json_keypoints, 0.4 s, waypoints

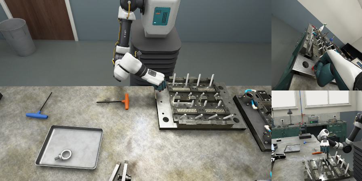R 447 -29 45, 8 30 -95, 24 92 31, 0, tips 21 44 81, 17 48 125, 6 44 75, -10 40 66, -22 39 60. Camera 1022 -208 686, -66 6 -75, 5 100 5
{"arm": {"points": [437.5, -65.2, 159.1, 444.7, -38.2, 41.9, 449.5, -19.9, 48.1], "thumb": [21.3, 44.3, 80.5], "index": [17.4, 48.4, 124.7], "middle": [6.3, 43.8, 74.6], "ring": [-9.8, 40.3, 66.1], "little": [-22.2, 38.8, 59.9]}}

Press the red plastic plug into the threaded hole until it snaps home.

{"arm": {"points": [437.2, -66.3, 154.6, 444.1, -39.8, 37.4, 449.0, -21.4, 43.6], "thumb": [21.3, 44.5, 80.6], "index": [16.4, 48.7, 124.9], "middle": [6.2, 43.7, 74.8], "ring": [-9.7, 40.4, 66.0], "little": [-22.5, 38.1, 60.6]}}
